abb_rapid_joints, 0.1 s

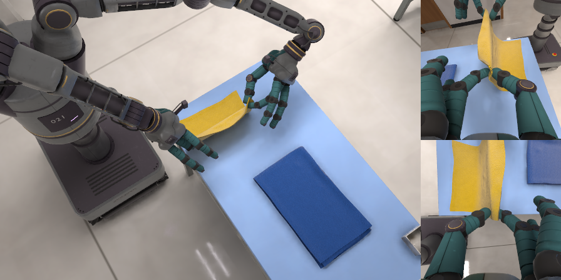R joints -42 60 -2 109 10 0 27, 517 373 957, 15 42 -89, 98 1 17, 0, tips 0 -15 233, 37 124 232, 0 14 236, -37 124 232. L joints 76 78 63 38 149 -104 132, 512 667 942, 10 -82 -56, -98 0 -17, 0, tips 0 15 232, 37 -125 232, 0 -13 236, -37 -124 232. Torso joints 215. Camera 1093 176 2396, -34 17 -93, 54 84 -5
T_ROB_R: MoveAbsJ [-42.0,60.1,-2.1,109.0,9.9,0.5,26.8], vmax, fine, tool0;
T_ROB_R: g_MoveTo 0.0;
T_ROB_R: Set_thumb [0.0,-14.5,232.6];
T_ROB_R: Set_index [36.8,123.9,232.1];
T_ROB_R: Set_middle [0.0,13.6,236.2];
T_ROB_R: Set_ring [-36.8,124.0,232.0];
T_ROB_L: MoveAbsJ [76.4,78.0,63.2,37.6,149.0,-103.8,132.4], vmax, fine, tool0;
T_ROB_L: g_MoveTo 0.0;
T_ROB_L: Set_thumb [0.0,14.5,232.1];
T_ROB_L: Set_index [36.8,-124.5,232.1];
T_ROB_L: Set_middle [0.0,-13.0,235.9];
T_ROB_L: Set_ring [-36.8,-124.5,231.8];
Set_torso [214.6];

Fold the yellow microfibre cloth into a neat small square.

T_ROB_R: MoveAbsJ [-45.2,61.8,-5.2,110.0,10.2,-6.8,26.8], vmax, fine, tool0;
T_ROB_R: Set_thumb [0.0,3.9,224.5];
T_ROB_R: Set_index [36.9,123.9,232.2];
T_ROB_R: Set_middle [0.0,-15.1,222.4];
T_ROB_R: Set_ring [-36.9,123.9,231.9];
T_ROB_L: MoveAbsJ [76.0,79.6,64.7,35.9,149.2,-101.8,127.7], vmax, fine, tool0;
T_ROB_L: Set_thumb [0.0,-2.6,224.5];
T_ROB_L: Set_middle [0.0,15.3,222.6];
